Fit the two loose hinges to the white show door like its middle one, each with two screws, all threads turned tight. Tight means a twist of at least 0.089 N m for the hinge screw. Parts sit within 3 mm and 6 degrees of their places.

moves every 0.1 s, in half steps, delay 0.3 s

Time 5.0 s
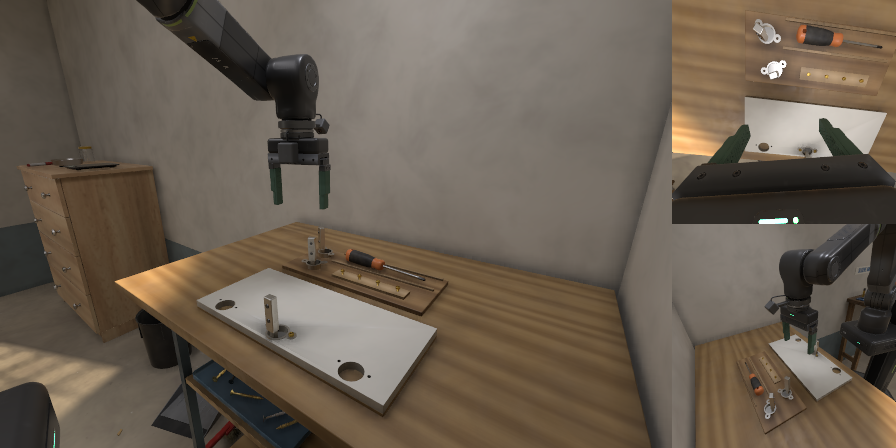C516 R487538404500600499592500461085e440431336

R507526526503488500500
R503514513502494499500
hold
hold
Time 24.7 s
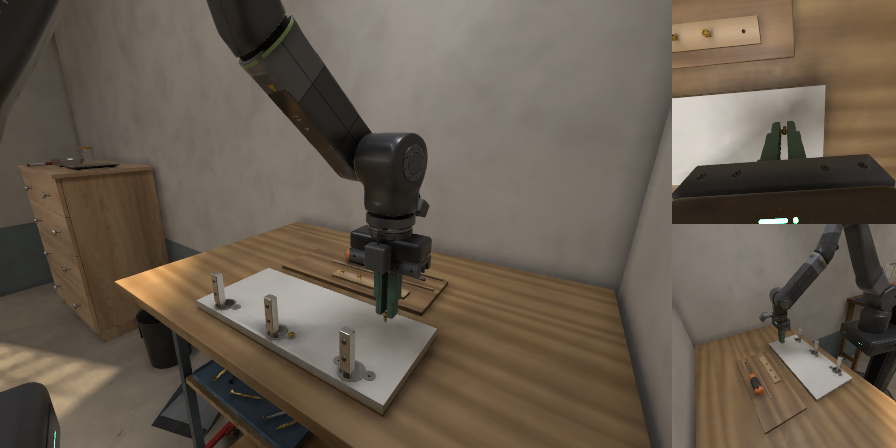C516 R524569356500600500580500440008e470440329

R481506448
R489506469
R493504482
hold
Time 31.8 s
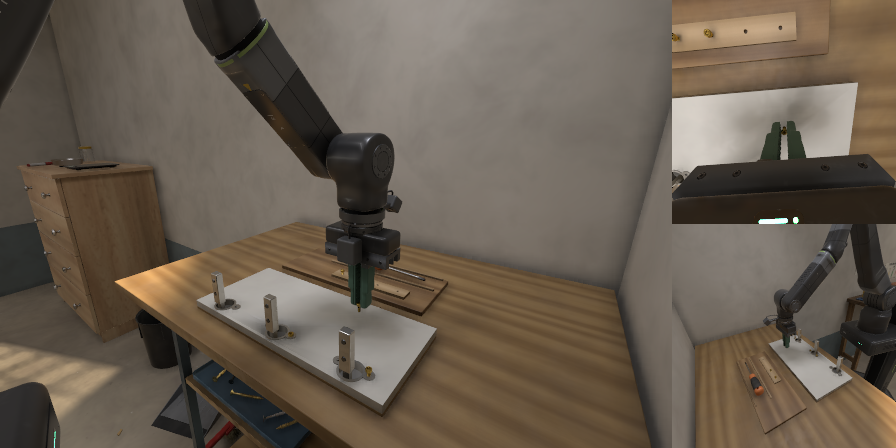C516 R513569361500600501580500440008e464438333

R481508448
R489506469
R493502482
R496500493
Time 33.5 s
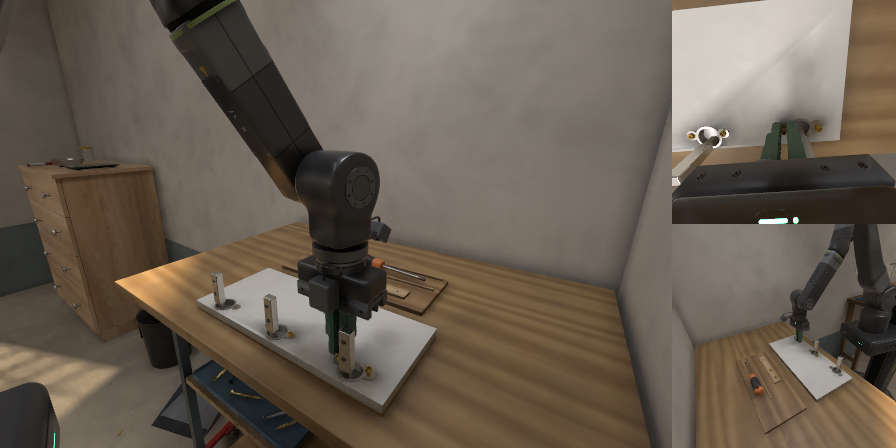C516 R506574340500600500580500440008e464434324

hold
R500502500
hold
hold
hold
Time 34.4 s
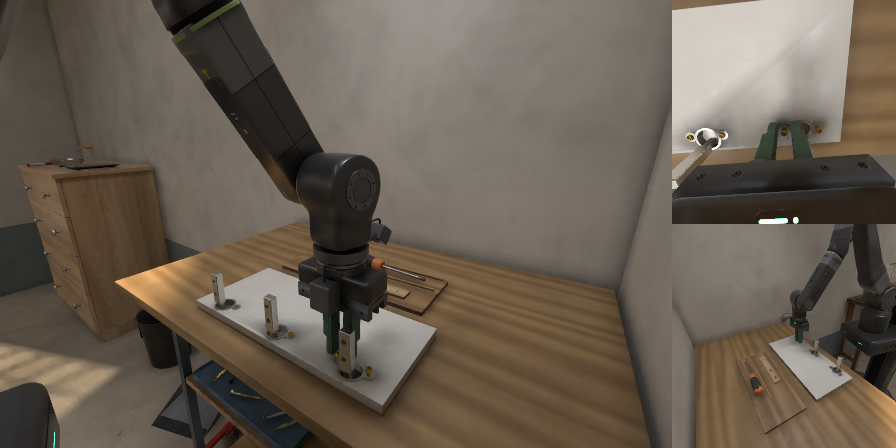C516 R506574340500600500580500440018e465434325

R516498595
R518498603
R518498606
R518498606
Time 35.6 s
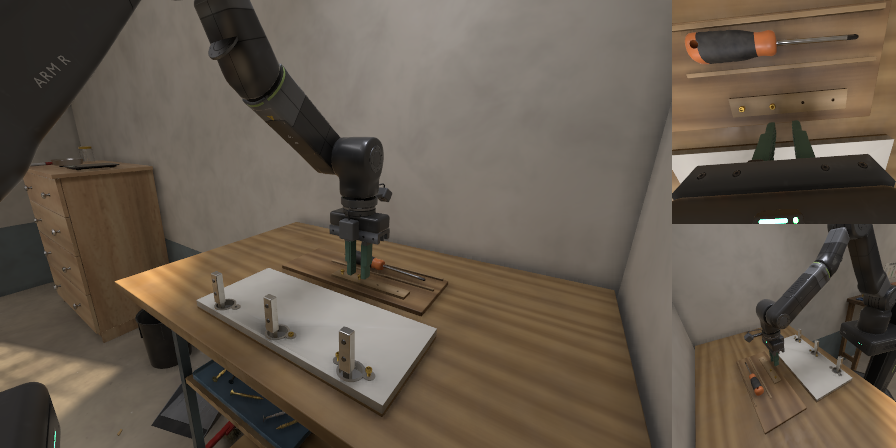C516 R516571396500600500580500440022e464450348

hold
hold
R500498497
hold
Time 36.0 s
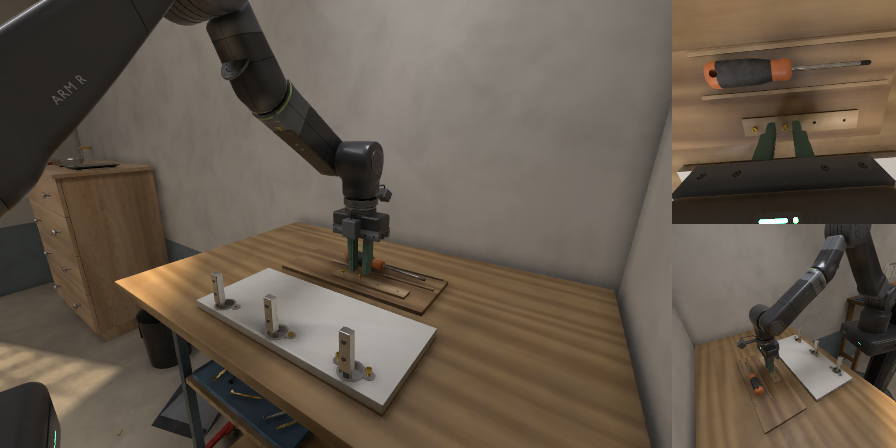C516 R517573402500600500580500440022e464455353

hold
hold
hold
R500498497
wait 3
R500506497
R500512497
R500512497
R499506498
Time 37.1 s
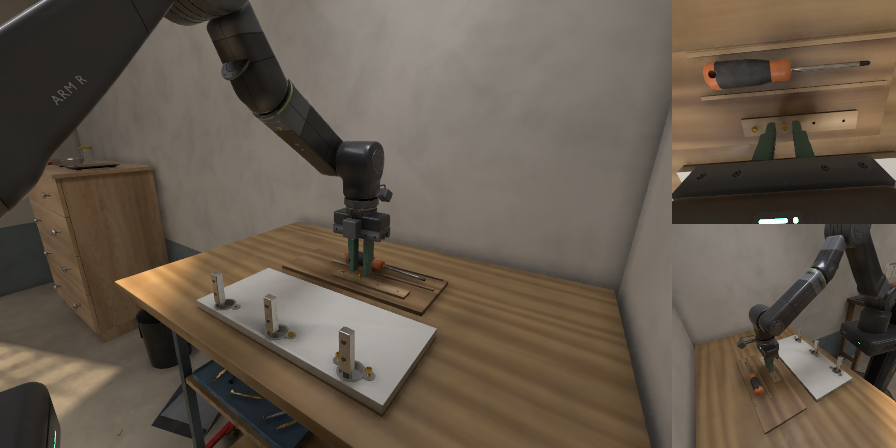C516 R517573402500600500580500440022e465455353

R499502498
hold
R500498500500500500478
hold
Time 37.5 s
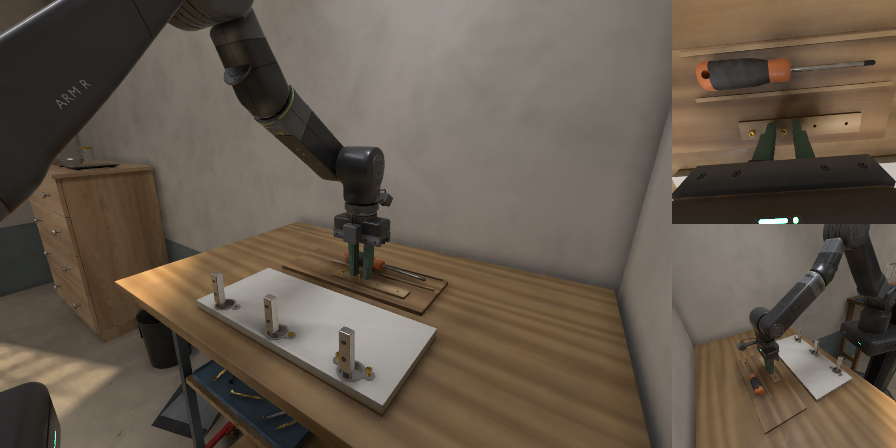C516 R517575402500600500580500440022e465456354

hold
hold
hold
hold
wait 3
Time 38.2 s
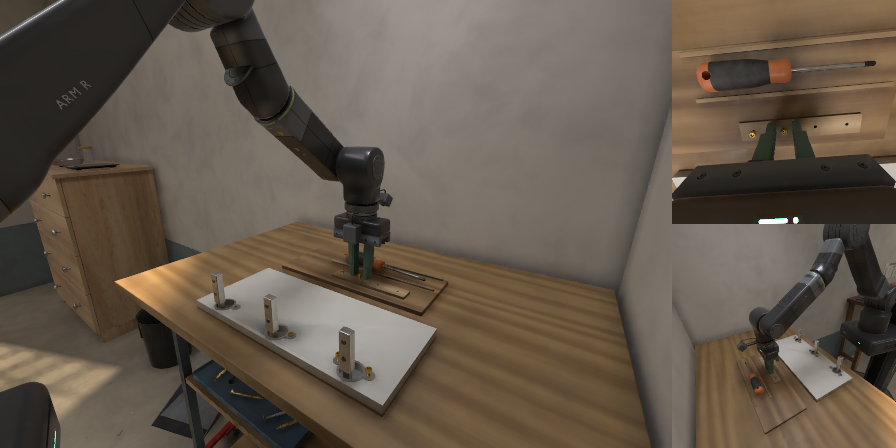C516 R517575402500600500580500440022e465457354

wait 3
R500488497
R500478497
R499472498
R493474495
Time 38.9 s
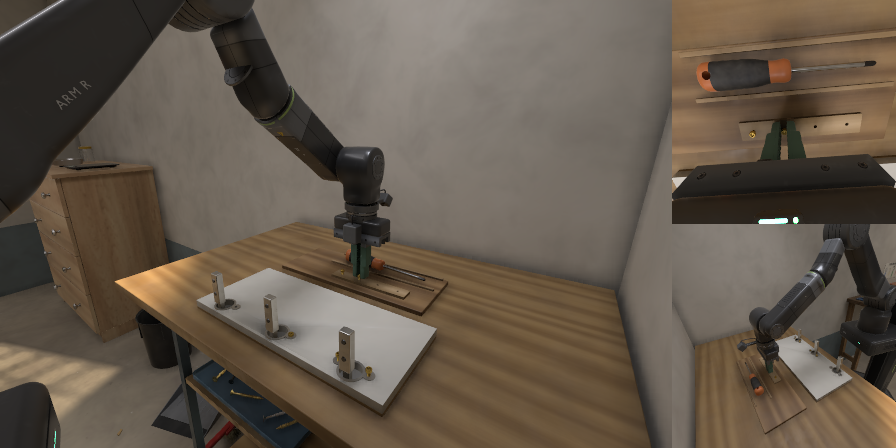C516 R517575402500600500580500440008e465457354

R467480483
R438486469
R415492457
R403496452
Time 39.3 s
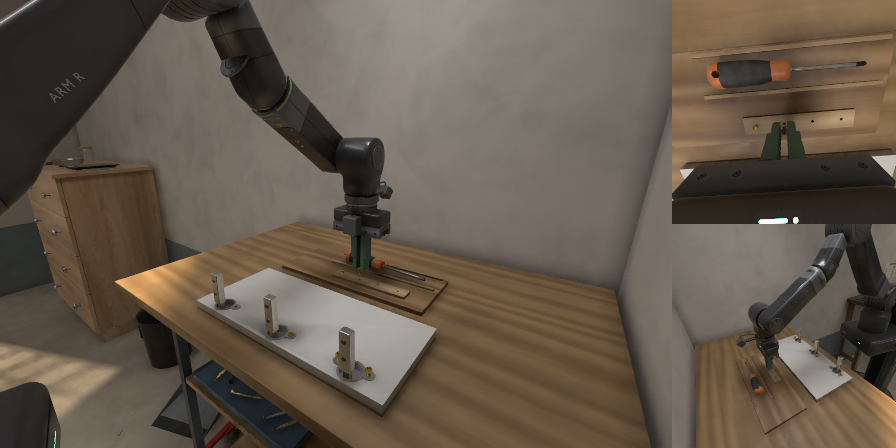C516 R517571402500600500580500440008e464454352

R399498450
R399500450
R400500449
R400500449
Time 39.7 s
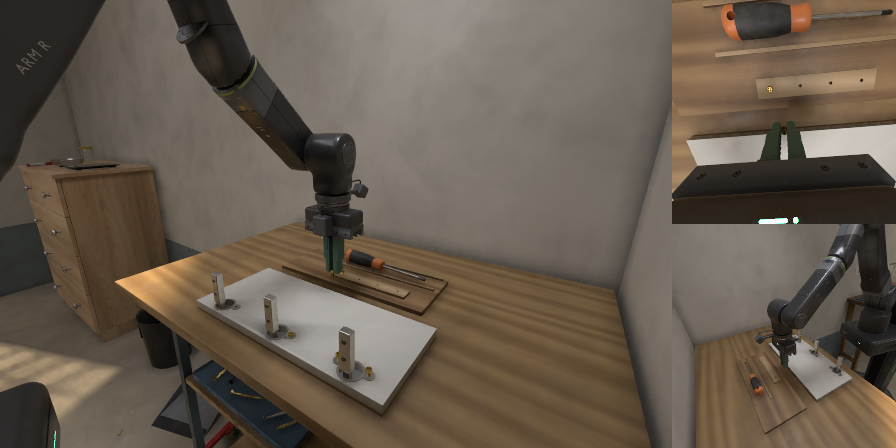C516 R503569395500600500580500440008e455444347

R399498450
R403500452
R422504459
R445506471
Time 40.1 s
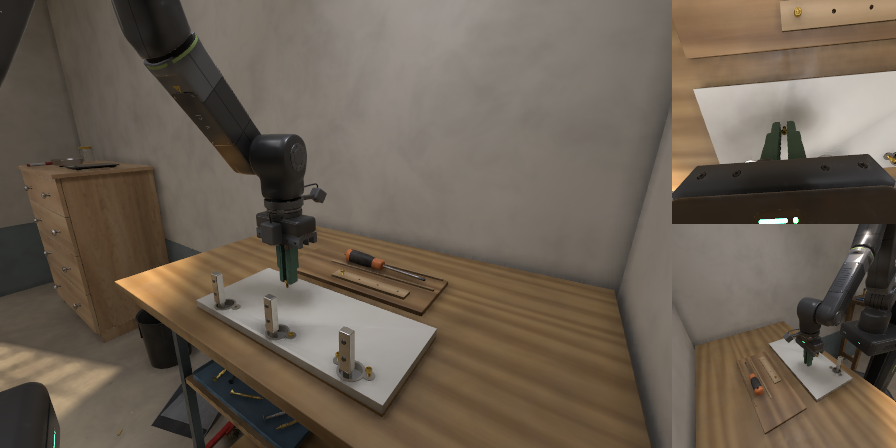C516 R478569383500600500580500440008e443435342

R469506482
R484504490
hold
hold
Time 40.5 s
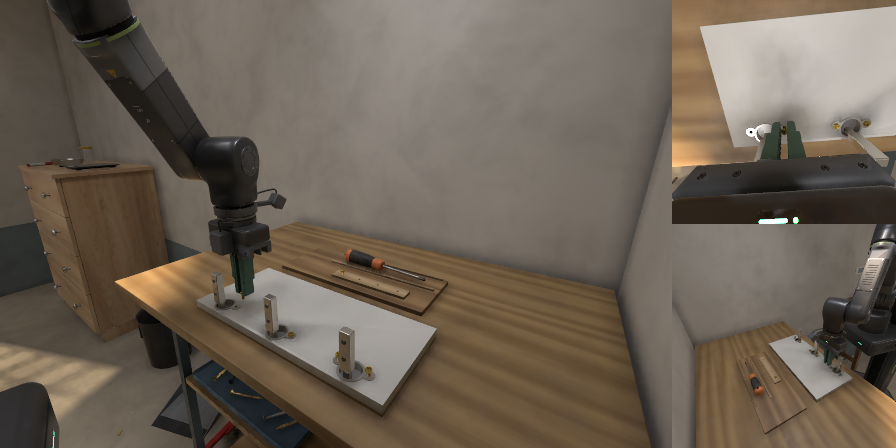C516 R461570375500600500580500440008e434431338

R499498498
hold
hold
R500504500
R500508500
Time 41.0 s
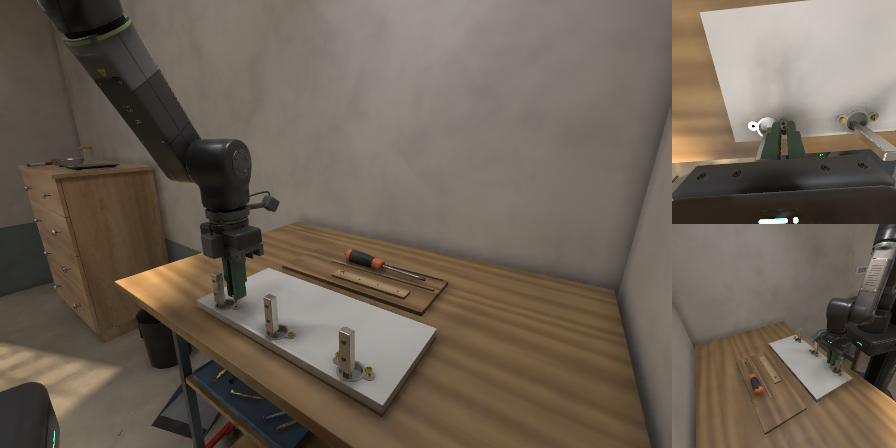C516 R459570374500600500580500440008e433431338

R500510500
R500508500
R499508498
R499508498
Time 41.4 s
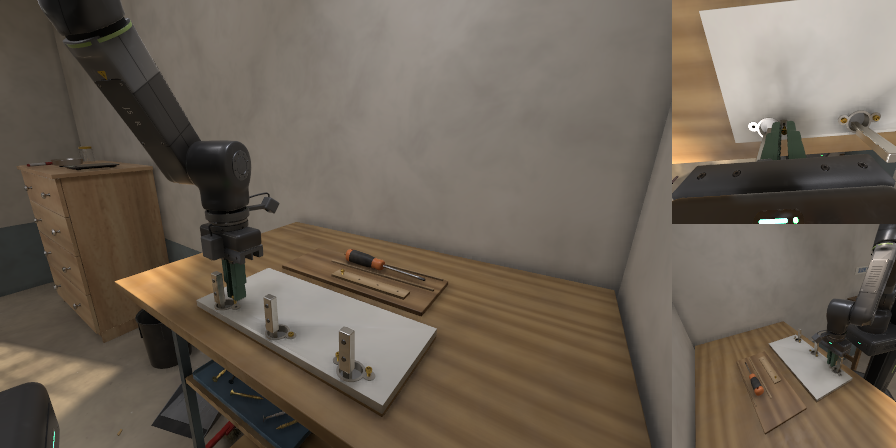C516 R459571374500600500580500440008e433431339

R500506497
hold
hold
hold
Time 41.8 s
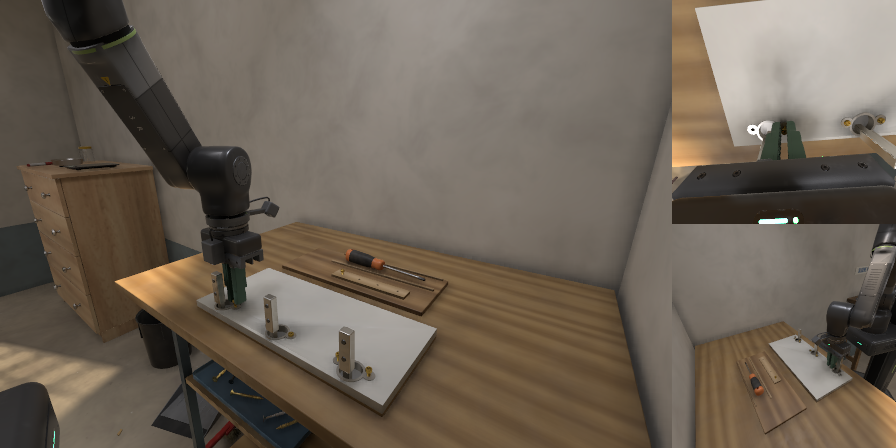C516 R459573374500600500580500440008e433432341

R500498500
R500500500500500500510
hold
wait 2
R500500497
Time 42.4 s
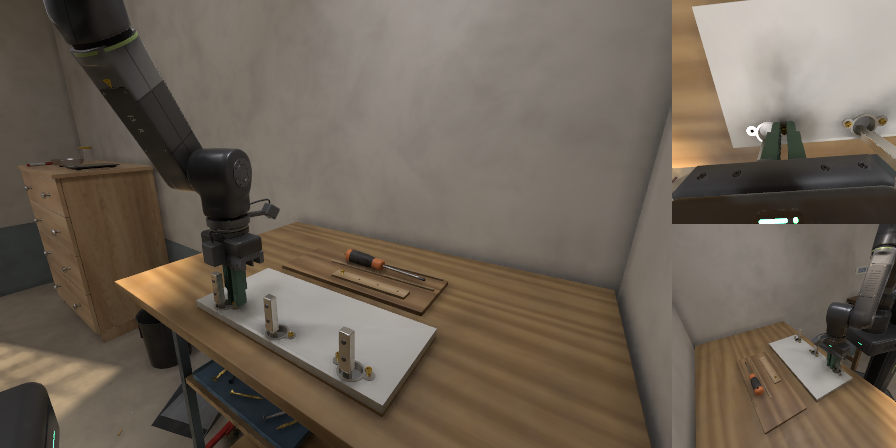C516 R459574374500600500580500440008e433433342

hold
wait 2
R500486497
R504478502500500500504
R527482519
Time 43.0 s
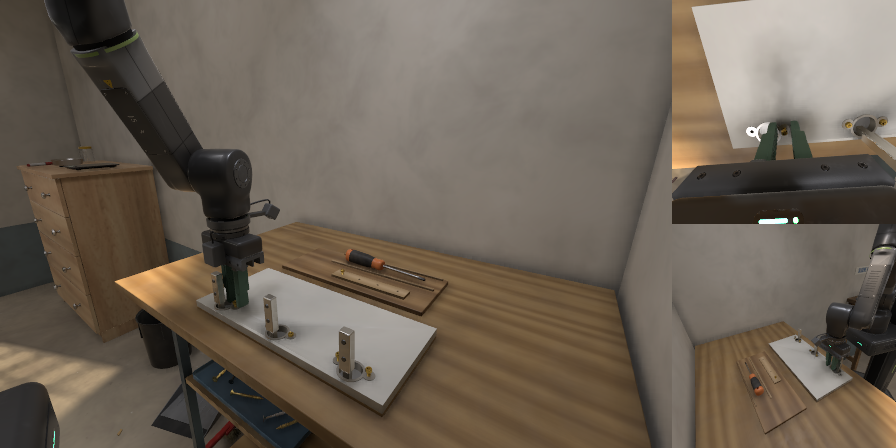C516 R459574375500600500580500440018e433433342

R555492537
R574498549
R582498556
R584498557
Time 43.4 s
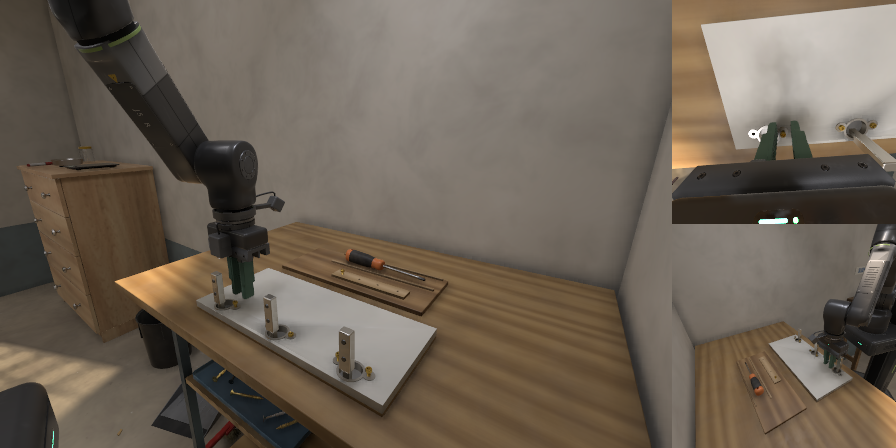C516 R463571377500600500580500440018e434432340

R584498557
R585498559502500499500
R585496559
R585496559
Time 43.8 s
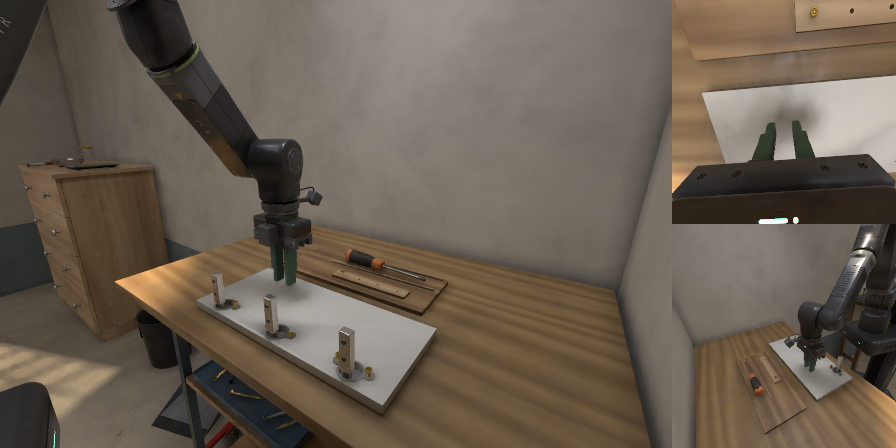C516 R481571390499600499580500440022e443438346

R580498555
R562504544
R542510527
R523508514
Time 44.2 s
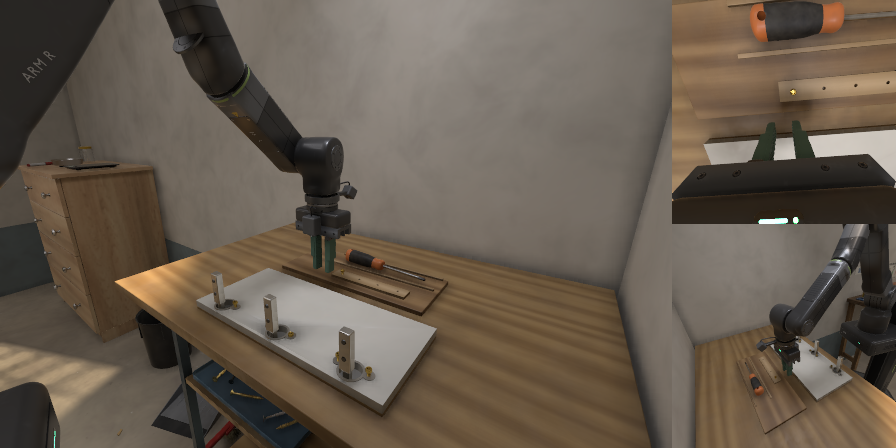C516 R499571403500600500580500440022e453447352

R512504508
hold
hold
hold
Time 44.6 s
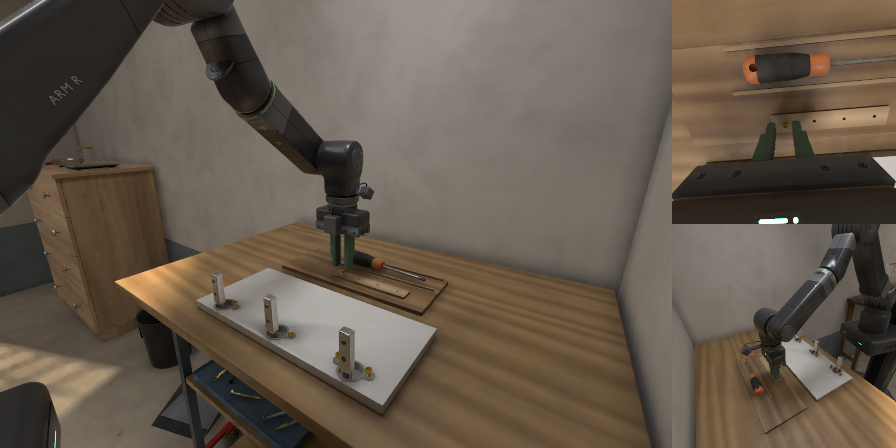C516 R508572409500600500580500440022e459454356

R500506497
R500512497
R500512497
R500506497
hold
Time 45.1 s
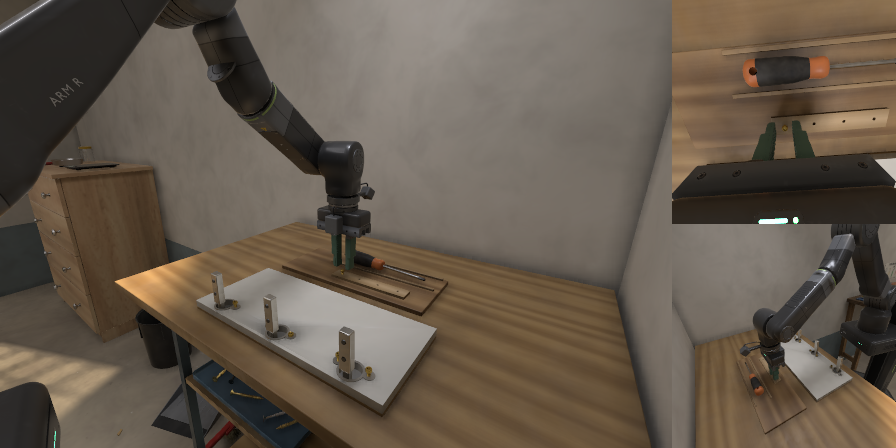C516 R508573409500600500580500440022e459455357

hold
R499498498500500500478
hold
hold
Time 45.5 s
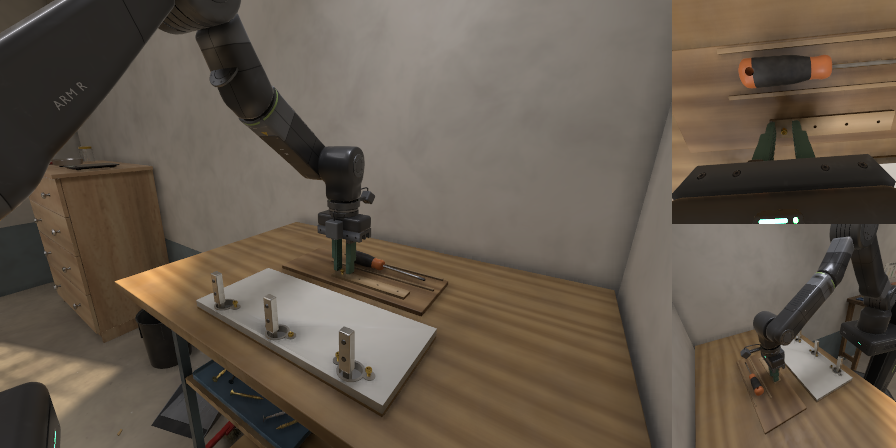C516 R508575409500600500580500440022e460456357

hold
hold
hold
hold
hold
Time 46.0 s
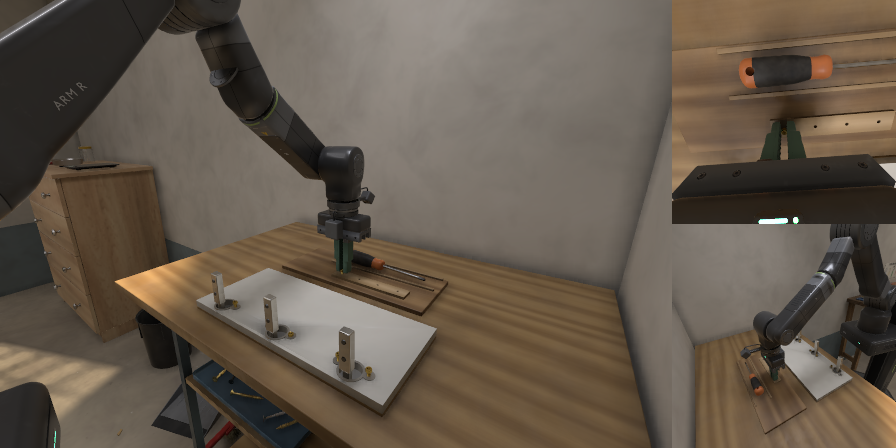C516 R508575409500600500580500440008e460456357

R500490497
R500480497
R500472497
R493472495
R467478483
R437486470
R414492458
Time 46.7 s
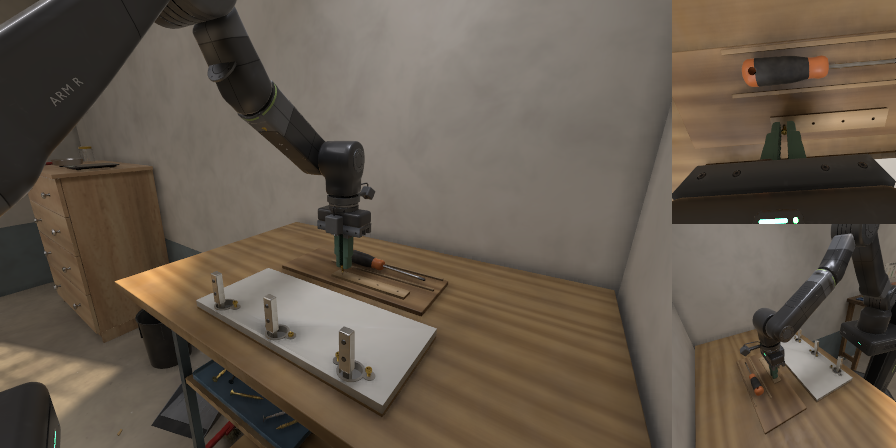C516 R508572409500600500580500440008e459455356

R403496452
R399498450
R399500450
R399500450
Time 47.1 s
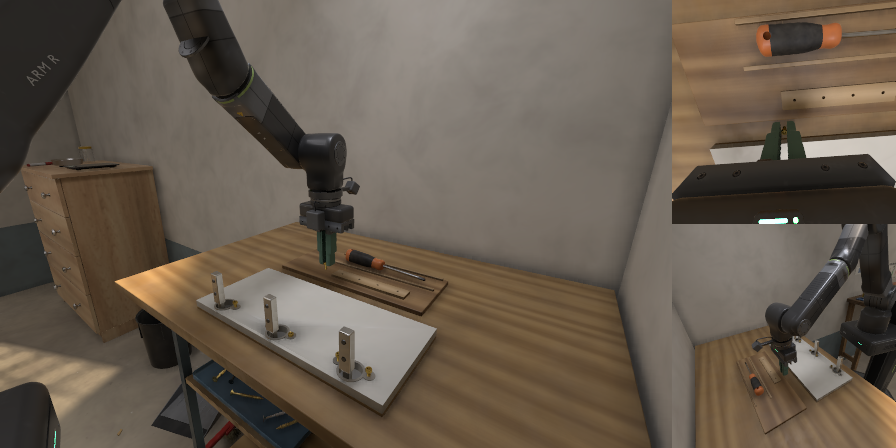C516 R496569404500600500580500440008e452447352

R399500450
R397498451
R401498453
R422504462
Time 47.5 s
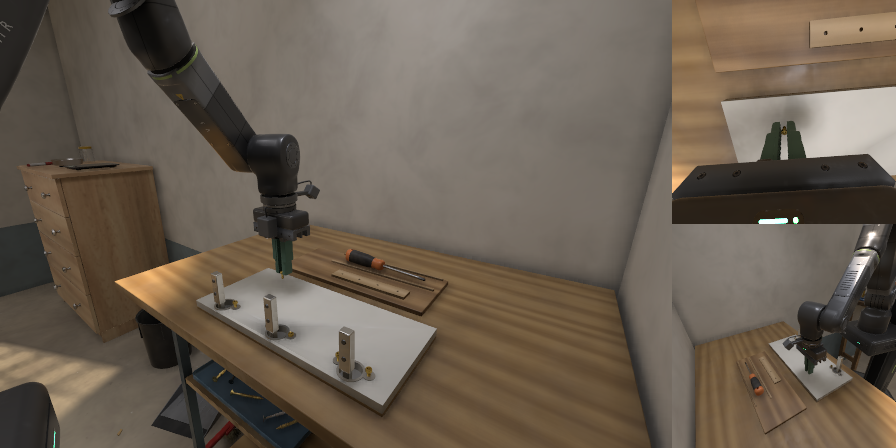C516 R477569394500600500580500440008e440438346

R445508471
R469506482
R484502490
R493500495
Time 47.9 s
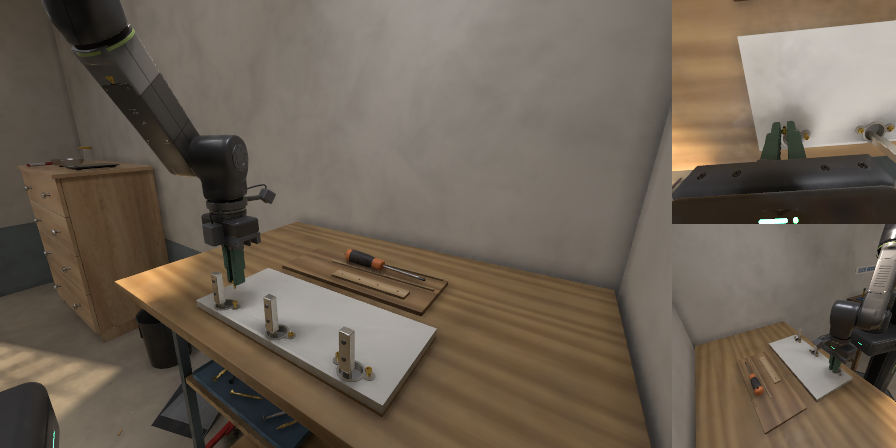C516 R454569384501600500580500440008e429432342

hold
hold
R500504500
R499508498
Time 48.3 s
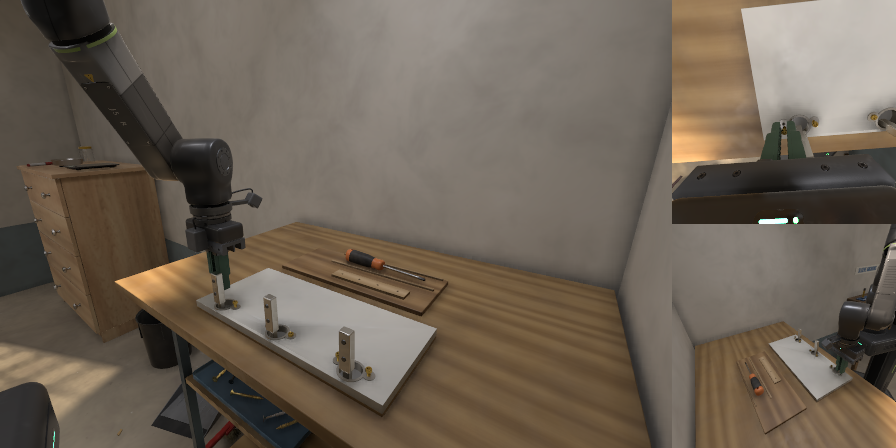C516 R450570381500600500580500440008e427431341

R499510498
R500510497
R502508499
R502508499
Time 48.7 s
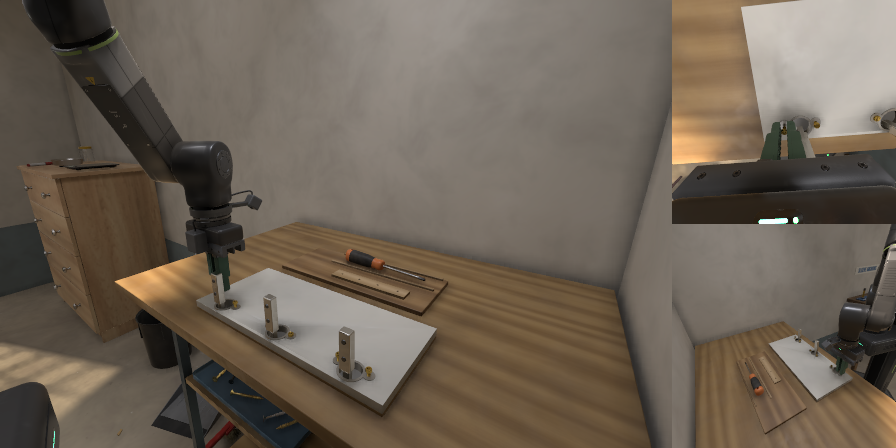C516 R449572382500600500580500440008e427432342

hold
hold
hold
R500500497
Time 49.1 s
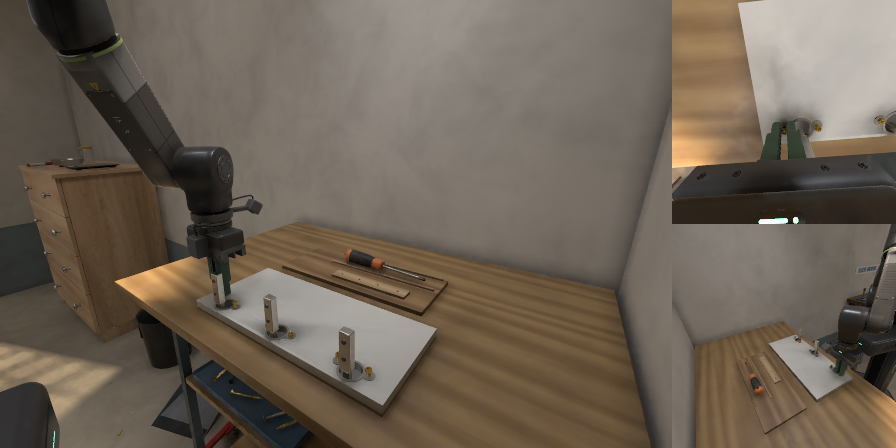C516 R449574382500600500580500440008e427433344

R499502498500500500510
hold
hold
hold
R500500497
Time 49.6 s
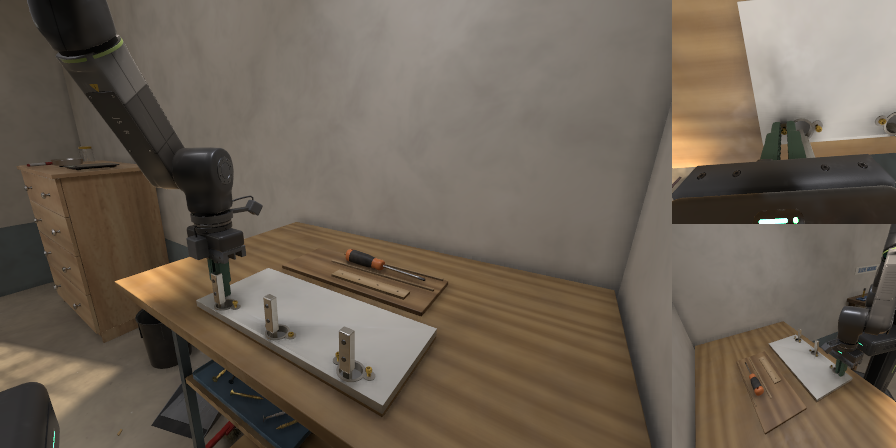C516 R449574382500600500580500440008e427434344

hold
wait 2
R500486497
R504474502
R524466527
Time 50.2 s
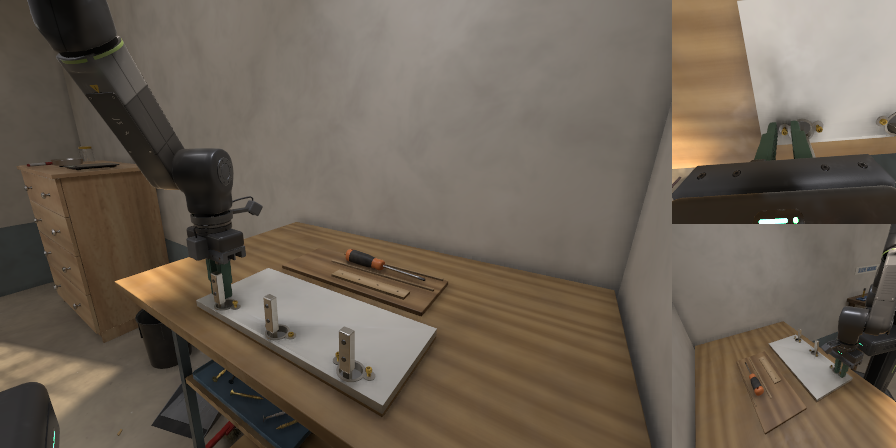C516 R449574382500600500580500440018e427434345

R546466553498498501526
R561474561490480506500
R567482556479460513500
R573490548468446515500
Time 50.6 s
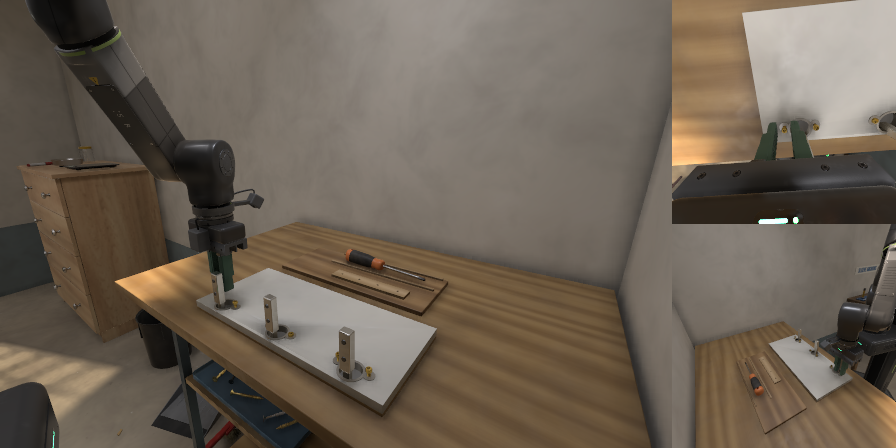C516 R451570384500600500580500440018e428432342

R578496544462440514500
R581498541458436510500
R582498540457434505500
R587498539456436498500
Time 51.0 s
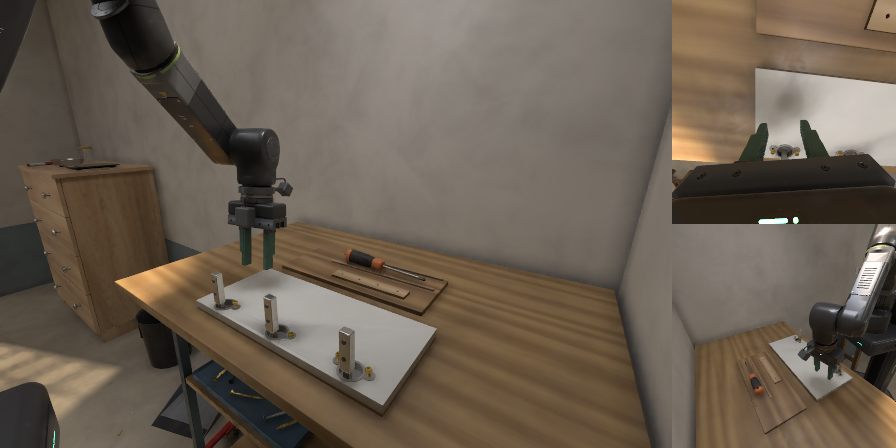C516 R463566395495599488590500457044e437440351

R589496542457436493500
R590496543458434488500
R590494546460434484500
R593494549462434477500
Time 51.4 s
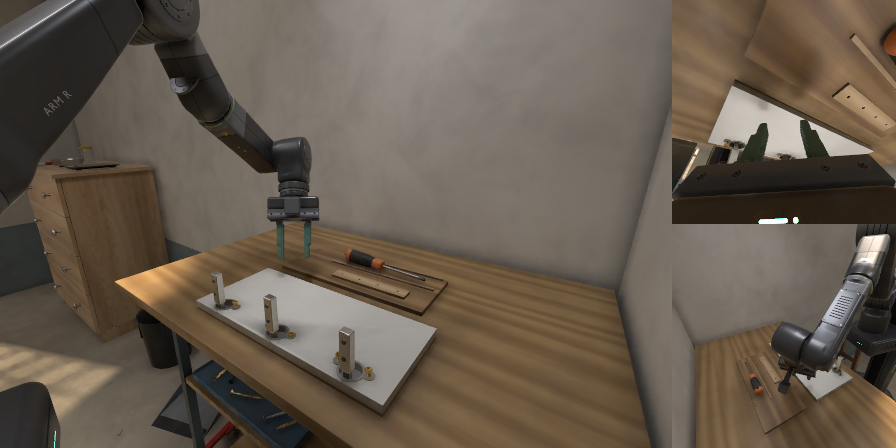C516 R484565406505588453600500510044e444461368

R591494551466436473500
R576494545473444475500
R558492537482456479500
R538494525488470484500
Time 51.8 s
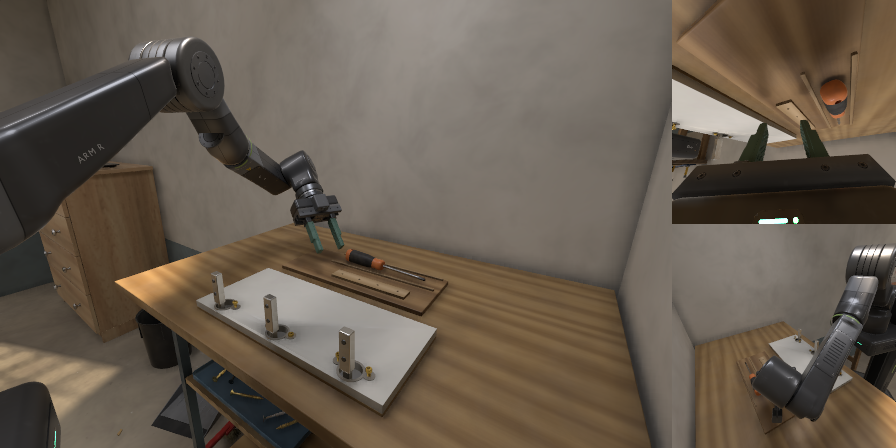C516 R504565416540569439584501555044e445481379

R520496514494482490500
R508498506
hold
hold
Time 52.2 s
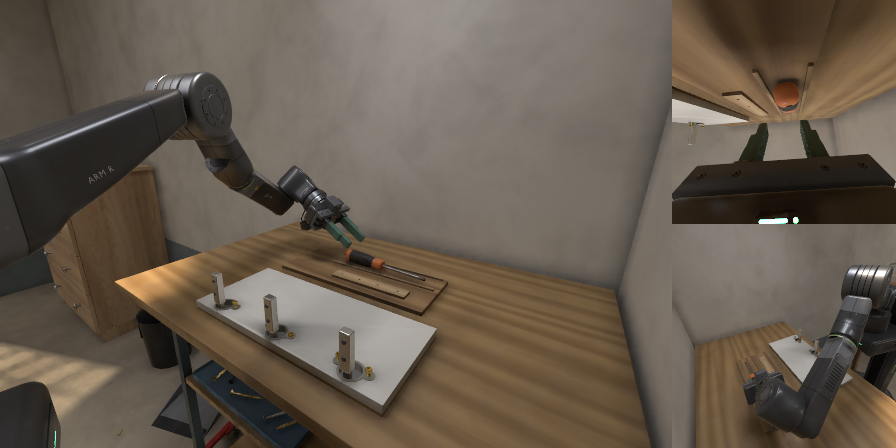C516 R517564424567552447562501578044e446490382

hold
R499514496
R499530496
R499536496500502500500
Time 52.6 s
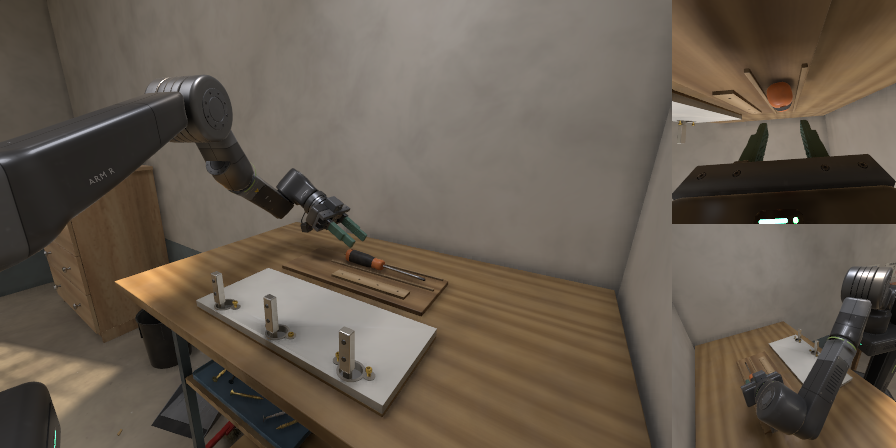C516 R518564426570550448559500580044e446491382

R500530497
R500526497
R500520497
R500512497
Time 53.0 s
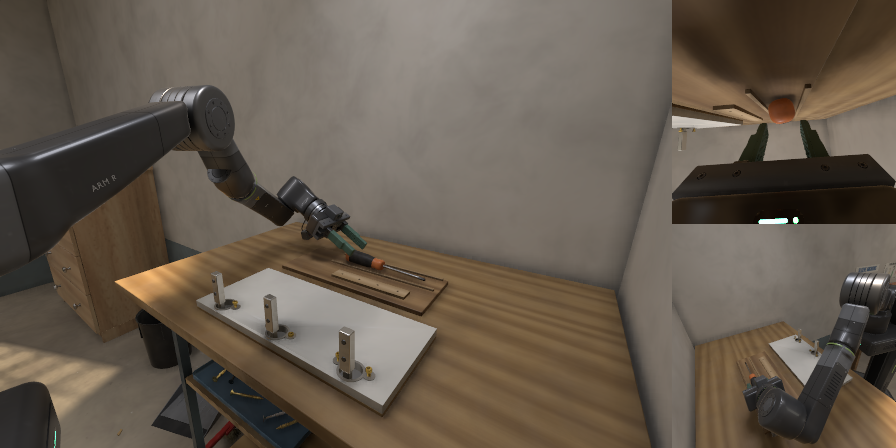C516 R518570425569550448560500580044e446494383

R500506497
R500502497
hold
R499498498500500500460
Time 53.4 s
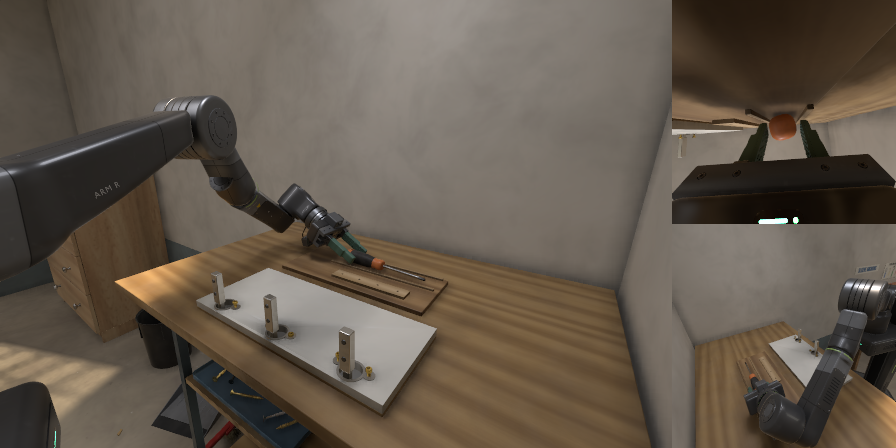C516 R518574425569550448560500580044e446498384

R499498498500500500460
R500498497500500500460
hold
R500498497503500500467
hold
